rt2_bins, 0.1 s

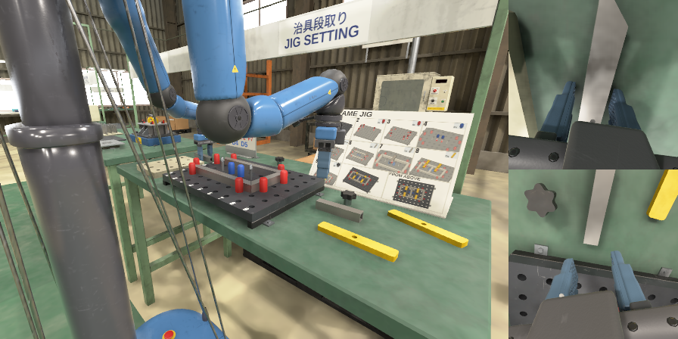R 400 -261 114, -1 0 -100, -92 -39 1, 42. L 505 448 15, 0 0 -100, 99 -12 0, 42. Base. Camera -187 -556 306, 69 66 -29, 69 -73 0

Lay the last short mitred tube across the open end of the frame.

0 128 125 117 128 128 108 142 128 128 128 128 128 128 141 128 128 128
